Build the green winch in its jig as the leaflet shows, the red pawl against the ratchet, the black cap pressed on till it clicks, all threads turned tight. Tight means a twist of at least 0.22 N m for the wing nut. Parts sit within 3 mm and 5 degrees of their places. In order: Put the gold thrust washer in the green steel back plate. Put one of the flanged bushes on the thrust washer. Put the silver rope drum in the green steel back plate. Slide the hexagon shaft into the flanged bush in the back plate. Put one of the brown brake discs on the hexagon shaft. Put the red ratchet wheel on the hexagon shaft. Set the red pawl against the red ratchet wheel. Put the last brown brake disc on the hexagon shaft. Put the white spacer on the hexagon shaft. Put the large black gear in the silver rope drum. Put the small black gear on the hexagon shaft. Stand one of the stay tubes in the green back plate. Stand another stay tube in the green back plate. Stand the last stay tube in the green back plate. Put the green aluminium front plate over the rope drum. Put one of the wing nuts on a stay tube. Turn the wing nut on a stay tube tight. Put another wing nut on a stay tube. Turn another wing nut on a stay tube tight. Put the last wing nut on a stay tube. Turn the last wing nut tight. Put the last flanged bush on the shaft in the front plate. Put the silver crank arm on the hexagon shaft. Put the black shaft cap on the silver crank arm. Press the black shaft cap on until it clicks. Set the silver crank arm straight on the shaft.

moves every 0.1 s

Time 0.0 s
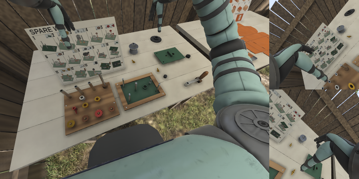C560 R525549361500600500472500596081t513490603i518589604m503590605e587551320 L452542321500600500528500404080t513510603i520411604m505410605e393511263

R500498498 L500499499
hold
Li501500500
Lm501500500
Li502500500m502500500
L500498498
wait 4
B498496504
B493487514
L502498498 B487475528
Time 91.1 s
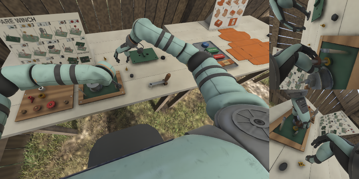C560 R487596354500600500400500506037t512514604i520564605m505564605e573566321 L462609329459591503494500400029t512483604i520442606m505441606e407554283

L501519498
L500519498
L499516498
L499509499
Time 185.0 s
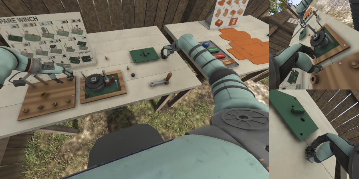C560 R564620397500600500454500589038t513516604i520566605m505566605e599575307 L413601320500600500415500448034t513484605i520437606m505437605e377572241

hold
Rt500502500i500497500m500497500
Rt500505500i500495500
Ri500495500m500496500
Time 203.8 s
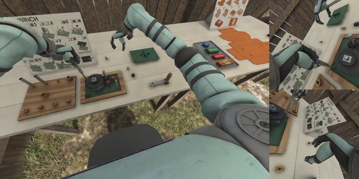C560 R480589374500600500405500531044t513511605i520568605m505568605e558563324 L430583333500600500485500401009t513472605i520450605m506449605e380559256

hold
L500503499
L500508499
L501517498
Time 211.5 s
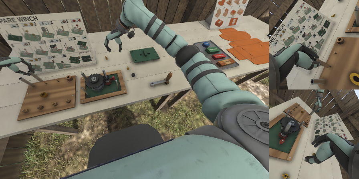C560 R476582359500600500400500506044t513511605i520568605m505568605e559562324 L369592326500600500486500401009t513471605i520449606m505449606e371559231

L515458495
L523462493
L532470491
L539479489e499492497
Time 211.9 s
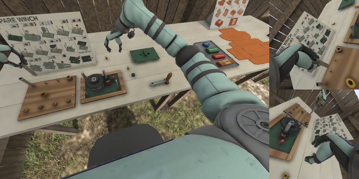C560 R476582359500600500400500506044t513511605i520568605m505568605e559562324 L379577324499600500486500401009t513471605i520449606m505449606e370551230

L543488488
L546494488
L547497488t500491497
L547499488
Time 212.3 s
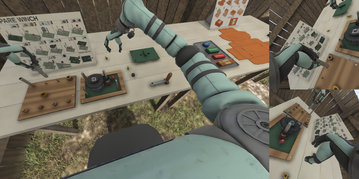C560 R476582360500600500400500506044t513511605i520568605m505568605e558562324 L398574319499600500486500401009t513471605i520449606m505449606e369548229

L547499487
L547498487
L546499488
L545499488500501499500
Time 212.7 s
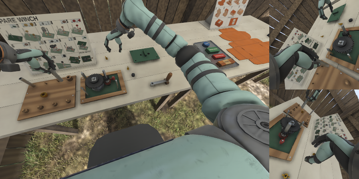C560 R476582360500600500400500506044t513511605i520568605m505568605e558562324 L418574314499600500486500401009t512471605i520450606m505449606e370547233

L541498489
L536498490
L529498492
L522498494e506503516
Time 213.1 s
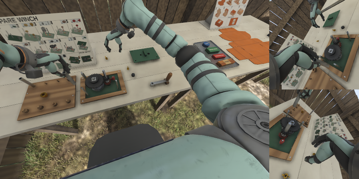C560 R476582360500600500400500506044t513511605i520568605m505568605e558562324 L433574309500600500485500401009t512471605i520450606m505449606e372547242

L514499496e504505511
L507501497
L503506498
L501509499
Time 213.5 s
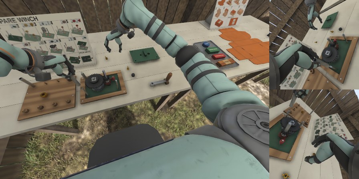C560 R476582360500600500400500506044t513511605i520568605m505568605e558562324 L437576309500600500485500401009t512471605i520450606m505449606e373548244

L501508499
L501505499
hold
hold
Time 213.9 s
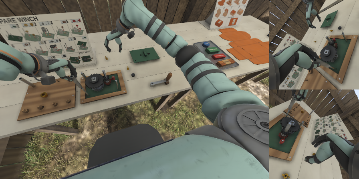C560 R476582360500600500400500506044t513511605i520568605m505568605e558562324 L437579309500600500485500401009t512471605i520450606m505449606e374550244

hold
L501501497503500500500
L501503496505500499500
L501503496
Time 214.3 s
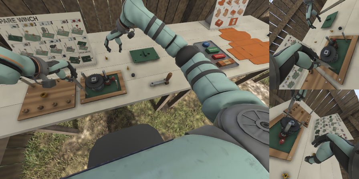C560 R476582360500600500400500506044t513511605i520568605m505568605e558562324 L437580308501600504485504401009t512471605i520450606m505449606e373552242

L501502498
L501503499
L501504499
L501502499
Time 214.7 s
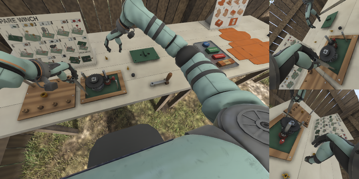C560 R476582360500600500400500506044t513511605i520568605m505568605e558562324 L437582308501600504485505401009t512471605i520450606m505449606e373553241

Lt499491498i499505498
hold
hold
L501503499
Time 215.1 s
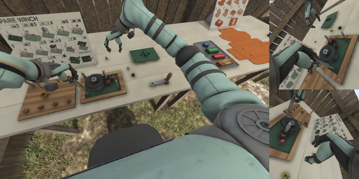C560 R476582360500600500400500506044t513511605i520568605m505568605e558562324 L437582308501600504485505401009t511472605i520451605m505450606e373553241

L501509499
L501517499
L501524500
L501528500t502490497
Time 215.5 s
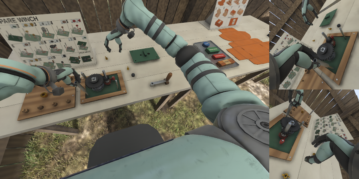C560 R476582360500600500400500506044t513511605i520568605m505568605e558562324 L437590308501600504485504401009t511472605i520451605m505450606e373559240

L500529499
L501526498
L501522499
L501514499
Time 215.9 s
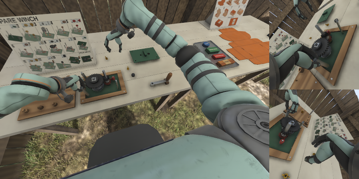C560 R476582360500600500400500506044t513511605i520568605m505568605e558562324 L437602308501600504485504401009t512471605i520450605m505449606e374567238

L501506499
hold
L500499499
hold
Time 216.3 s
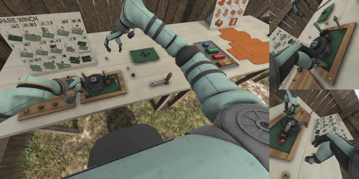C560 R476582360500600500400500506044t513511605i520568605m505568605e558562324 L437604308501600504485504401008t512471605i520450605m505449606e374568237

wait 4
L500499499
hold
hold
R503502498 Lt500493498i499504499m500504498
R507507497 L500498499t500498499i500501499m500501499
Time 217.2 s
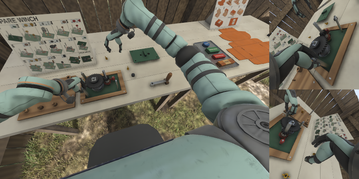C560 R477583359500600500400500506044t513511605i520568605m505568605e559562324 L437604308501600504485504401009t512471605i520450605m505449606e374568237

R516516494 Lt500501500i500499500m500499500
R523524492 L501497499t500501500i500499500m500499500
R525524492 L501493499t500502500i500499500m500498500
R522520492 L501488499t500502500i500498500m500498500
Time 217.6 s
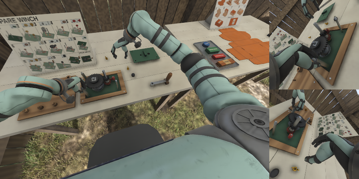C560 R485592357500600500400500506044t513511605i520568605m505568605e568569322 L437603308501600504485505401012t512473605i521448605m505447606e374568237

R515512494500499500500 L501480499t500506500i500494500m500495500
R507505497 L500476499t500507500i499493500m500494500
R502500498 L498482499i499496500
R501499499 L496490500m500498499
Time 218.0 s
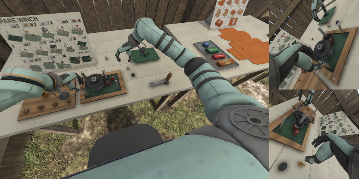C560 R489596356500600500400500505044t513511605i520568605m505568605e572572320 L437596308501600504485505401025t512479605i520442605m505442606e373562239

L487495501
L475498503e494496482
L463498505e493494475
L454498507499500500500t501500499
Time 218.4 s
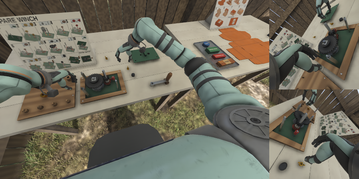C560 R489596356500600500400500505044t513511605i520568605m505568605e572572320 L426594309501600504485504401026t512480605i520442605m505441605e371559231

L449499508
L448499508
L448498508500499501500
L448499508499499501500
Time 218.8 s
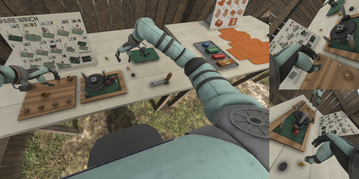C560 R489596356500600500400500505044t513511605i520568605m505568605e572572320 L403595314501600503485503401026t513480604i520442605m505441605e369554222

L448499508
L448498507
L448498507500500501500
L448498508499500502500
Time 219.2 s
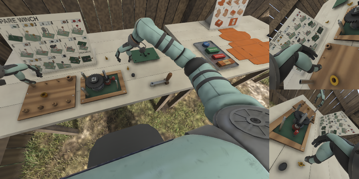C560 R489596356500600500400500505044t513511605i520568605m505568605e572572320 L379595317501600502486502401026t513480604i520442605m505441605e369553220

L450498508
L452499507499500501500
L460499506
L469499505
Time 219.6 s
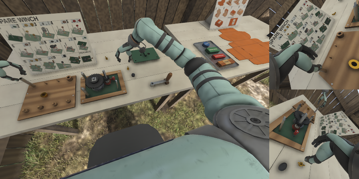C560 R489596356500600500400500505044t513511605i520568605m505568605e573572320 L358595320501600501486501401026t513480604i520442605m505441605e370556226

L481501503
L491504501
L497506500
L501506500
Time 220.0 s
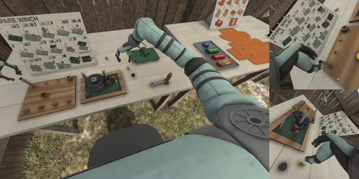C560 R489596356500600500400500505044t513511605i520568605m505568605e573572320 L352597321501600501486501401026t513480604i520442605m505441605e370558230

L502503499
L501500499
hold
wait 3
L502498499
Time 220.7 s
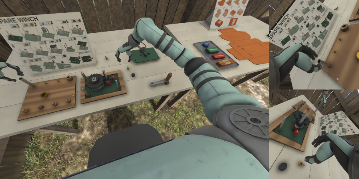C560 R489596356500600500400500505044t513511605i520568605m505568605e572572320 L352598322500600501486501401026t513480604i520442605m505441605e370559230

L503497499
hold
L501498499
hold
hold
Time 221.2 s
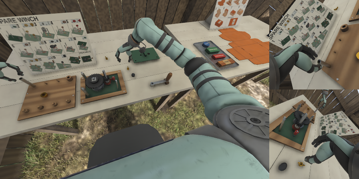C560 R489596356500600500400500505044t513511605i520568605m505568605e572572320 L352598322500600501486501401026t513480604i520442605m505441605e370559230

L502504499
L502510499
L502510499
L501507499
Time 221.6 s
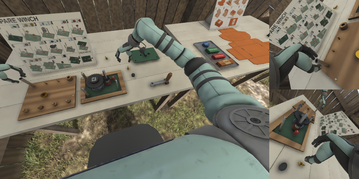C560 R489596356500600500400500505044t513511605i520568605m505568605e572572320 L352602321500600501486501401026t513480604i520442605m505441605e371560229

L501504499
hold
hold
hold
Lt500496500i500505500m500504500
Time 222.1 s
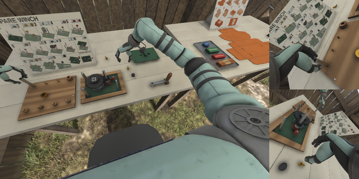C560 R489596356500600500400500505044t513511605i520568605m505568605e572572320 L352604321500600501486501401026t513480604i520442605m505441605e371561229

hold
Li500505500m500504500
Lt500497500i500505500m500504500
Li500505500m500504500
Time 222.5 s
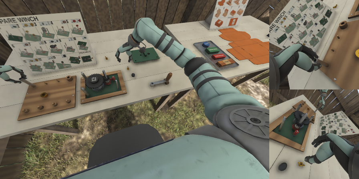C560 R489596356500600500400500505044t513511605i520568605m505568605e572572320 L352604321500600501486501401015t513476604i520448606m505447605e371561229

Lt500497500i500506500m500504500
Lt500497500i500506500m500504500
Lt500501500i500501499m500505500
Li500500499m500505500
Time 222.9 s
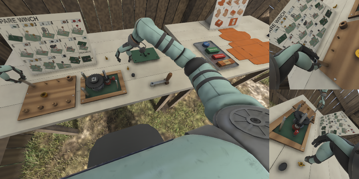C560 R489596356500600500400500505044t513511605i520568605m505568605e572572320 L352603321500600501486501401011t513476604i520452605m505451605e371561229

Lt500496499i500503499m500500499
Lt501490498i499506499m500500499
Lt500493499i499504499m500499499
Lm500501499
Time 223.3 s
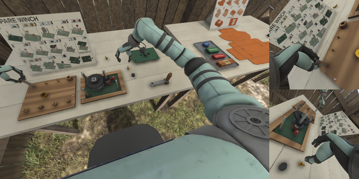C560 R489596356500600500400500505044t513511605i520568605m505568605e572572320 L352603321500600501486501401010t512474604i520453605m505450605e371561229

Li499504499m500502499
hold
Lt501494499
hold
L501497499t501494498
L501495499i499505498m500503499
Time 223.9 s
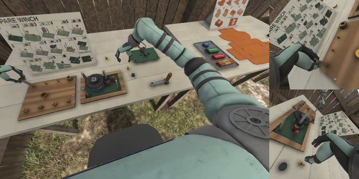C560 R489596356500600500400500505044t513511605i520568605m505568605e572572320 L352603321500600501486501401009t512474604i520453606m505450605e371561229

L502487499
L502476499
L503466499t502493498m500502499
L506459499
